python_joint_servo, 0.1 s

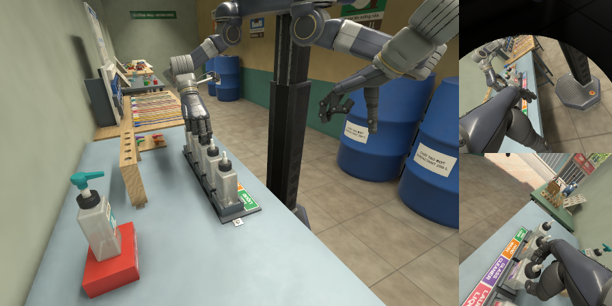R joints 13 60 -77 86 64 -64 -9, 445 102 948, 0 -1 -100, 26 96 -1, 39, tips 15 20 124, 24 74 125, 6 74 125, -10 41 60, -22 40 55. L joints 106 73 -73 91 111 -115 -97, 242 450 1036, -1 0 -100, 0 100 0, 94, tips 15 8 124, 24 -101 125, 6 -101 125, -10 -40 66, -21 -39 60. Torso joints 629. Base. Camera 759 663 1222, -53 -71 -46, -79 62 -5
right.servo_j([0.227, 1.055, -1.339, 1.504, 1.116, -1.109, -0.151])
right.gripper.move(0.039)
right.move_thumb(0.015, 0.020, 0.124)
right.move_index(0.024, 0.074, 0.125)
right.move_middle(0.006, 0.074, 0.125)
right.move_ring(-0.010, 0.041, 0.060)
right.move_little(-0.022, 0.040, 0.055)
left.servo_j([1.856, 1.273, -1.282, 1.583, 1.932, -2.012, -1.685])
left.gripper.move(0.094)
left.move_thumb(0.015, 0.008, 0.124)
left.move_index(0.024, -0.101, 0.125)
left.move_middle(0.006, -0.101, 0.125)
left.move_ring(-0.010, -0.040, 0.066)
left.move_little(-0.021, -0.039, 0.060)
torso.move(0.629)
base.move(0.000, 0.000, 0.000)

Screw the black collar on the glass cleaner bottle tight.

right.servo_j([0.161, 1.102, -1.277, 1.306, 1.448, -1.206, -0.726])
right.move_index(0.024, 0.075, 0.125)
right.move_ring(-0.010, 0.041, 0.063)
right.move_little(-0.022, 0.040, 0.058)
left.move_thumb(0.015, 0.008, 0.125)
left.move_index(0.024, -0.101, 0.126)
